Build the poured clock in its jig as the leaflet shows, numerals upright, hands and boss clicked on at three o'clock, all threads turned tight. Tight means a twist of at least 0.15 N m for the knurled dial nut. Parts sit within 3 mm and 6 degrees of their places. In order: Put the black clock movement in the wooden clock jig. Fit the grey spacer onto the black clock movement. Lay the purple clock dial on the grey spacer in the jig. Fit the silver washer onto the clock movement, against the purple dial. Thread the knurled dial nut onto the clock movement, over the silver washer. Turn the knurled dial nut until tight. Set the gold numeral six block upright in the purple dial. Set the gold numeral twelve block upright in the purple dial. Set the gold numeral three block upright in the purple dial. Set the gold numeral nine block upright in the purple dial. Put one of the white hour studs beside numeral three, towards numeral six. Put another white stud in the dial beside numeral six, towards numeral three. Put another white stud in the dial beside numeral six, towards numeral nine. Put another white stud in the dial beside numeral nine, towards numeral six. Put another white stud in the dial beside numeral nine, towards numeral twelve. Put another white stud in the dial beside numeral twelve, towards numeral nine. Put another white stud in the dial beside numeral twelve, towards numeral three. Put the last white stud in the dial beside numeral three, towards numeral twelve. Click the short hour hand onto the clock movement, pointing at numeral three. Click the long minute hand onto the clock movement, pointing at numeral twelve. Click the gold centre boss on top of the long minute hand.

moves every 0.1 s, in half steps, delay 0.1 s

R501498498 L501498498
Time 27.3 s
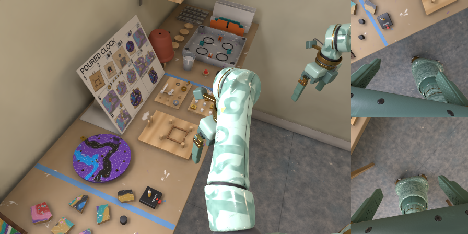C549 R624649419500600500587500549110e696608416 L537642351500600499587500548110e533611283

hold
B501501501
B503501502
R500500500 L500500500 B505502503
B506502504
L500500500 B507503505
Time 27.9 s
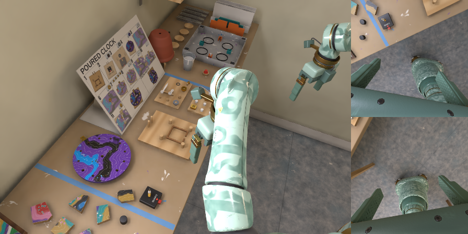C549 R622649420500600500587500550110e694608417 L536642351500600499587500549110e532610283

B508504506
B510504507
B511504508
B512505509
B513506510
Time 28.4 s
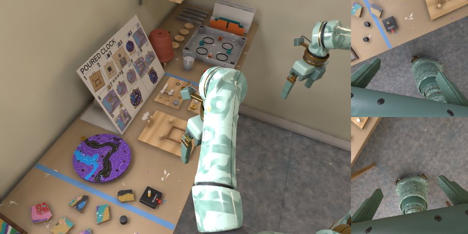C549 R614649422500600500585500552110e687608421 L530642351501600499586500551110e529610283

B515507511
B516507511
B517507512
B518507513
B519508514
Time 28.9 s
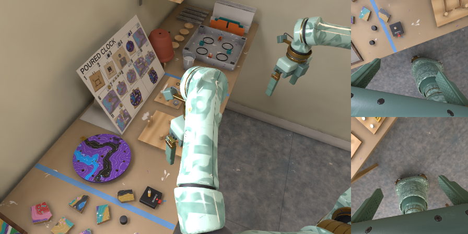C549 R602649425500600500583500556110e675608427 L520642350501600499584500555110e522611282

B520509514
B521509515
B522509516
B522510516
B522510516
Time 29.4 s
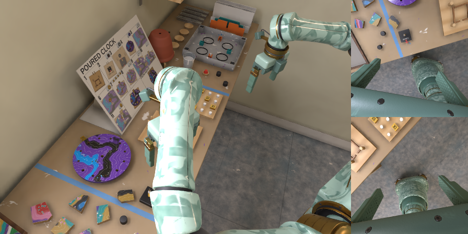C549 R584649428500600500580500561110e658608434 L507642349501600499580500560110e513611281

B523510517
B524510517
B524511517
B525511518
B525510518
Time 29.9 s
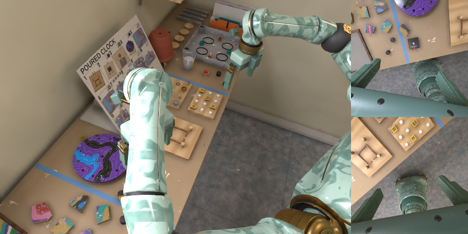C549 R564649430500600500576500566110e637608441 L493642347501600499576500565110e503611279

B525511518
B524511517
B525511518
B525511518
B525511518
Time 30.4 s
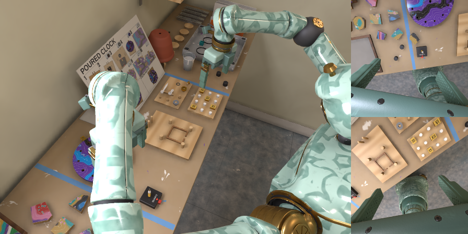C549 R543649431500600500571500571110e616608447 L478642343501600499572500570110e493611276

B524510518
B524510517
B524510517
B523510517
B523510517
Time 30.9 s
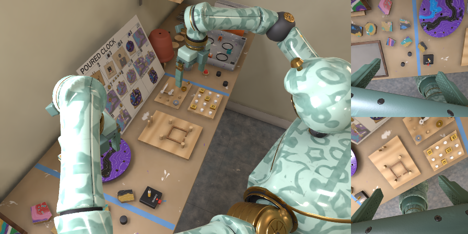C549 R523649431500600500566500575110e594608451 L463642338501600499567500574110e483611273

B522510515
B521510515
B520509515
B520508514
B519508513
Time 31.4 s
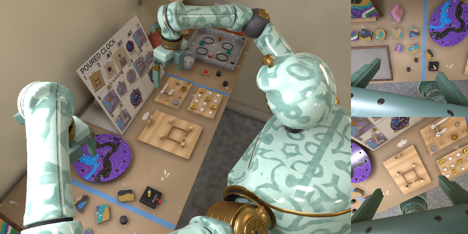C549 R505649429500600500561500579110e574608454 L451642333501600500562500578110e474611269

B518508513
B517507512
B516507511
B514506511
B513505510
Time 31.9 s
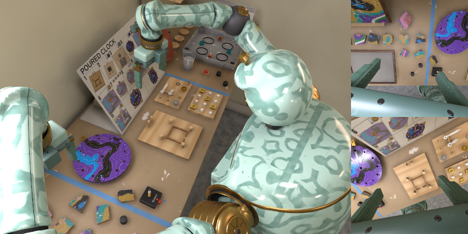C549 R491649428500600500558500582110e558608456 L441642329501600500559500581110e467610266

B512505509
B511505508
B509504506
B508503505
B507503505
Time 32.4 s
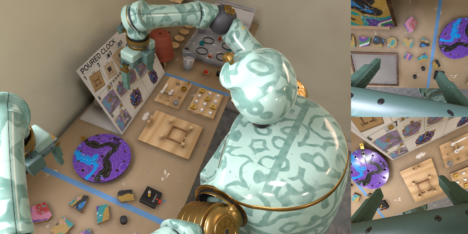C549 R482649426500600500555500583110e548608456 L435642326501600500556500583110e462611264

B506503504
B504502503
B502501502
hold
hold
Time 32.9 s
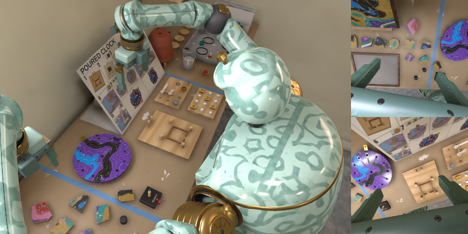C549 R478649425500600500554500584110e543608456 L433642325501600500555500583110e461611263

hold
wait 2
R502500501e500498500 L502500501e501496498
R500502500e501496498 L500502500e501492498
Re501492498 Le502488496
Re503492499 Le502486496
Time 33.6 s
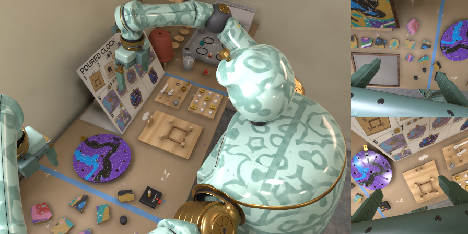C549 R478649426500600500554500584110e543607456 L433642325501600499555500583110e461610263

R503500499e503490497 Le504484495
Re503488497 Le504482495
Re504486495 Le504478495
Re504486495 Le504476495
Re504486495 Le504476495
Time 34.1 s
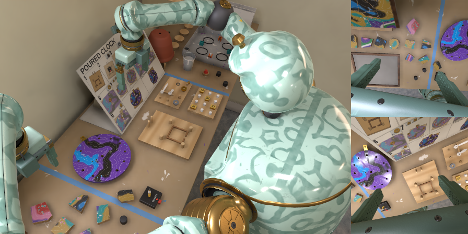C549 R478649426500600500554500584110e544604455 L433642325501600499555500583110e462605262

Re504486495 Le506476496
Re504486495 Le506478496
Re504488495 L500496500e503480497
R503496499e504488495 Le503480497
Re503490497
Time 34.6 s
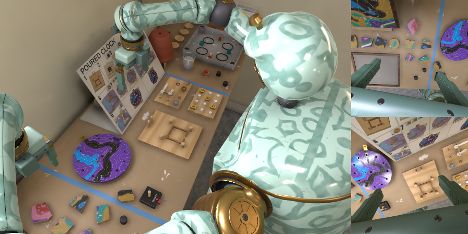C549 R478649426500600500554500584110e545600453 L433642325501600500555500583110e463598261

R502498501e503492499 Le503488499
L500498500
hold
hold
hold
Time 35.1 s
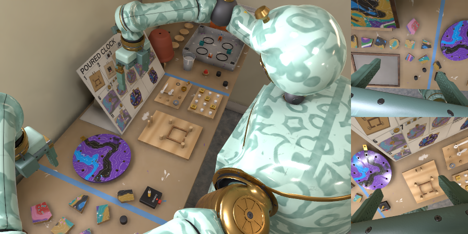C549 R478649426500600500554500584110e546599453 L433642325501600500555500583110e463596260

hold
hold
R517488518500494500460 L526488511500498500466
R535478536500486500460 L554478522
R554480557500480500460 L581482534500496500500
R566490571500476500466 L596494540500496500500
